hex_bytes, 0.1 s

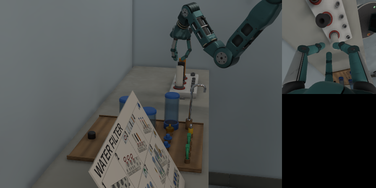R 185 373 1718, -5 100 3, 37 4 -93, 25, tips 0 -21 152, 18 10 152, -18 10 152. Base. Camera 554, 0 31 95, 100 -1 0

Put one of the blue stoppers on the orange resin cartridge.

72791F7F68117EF7B9E56800800800800800800800800800800800800
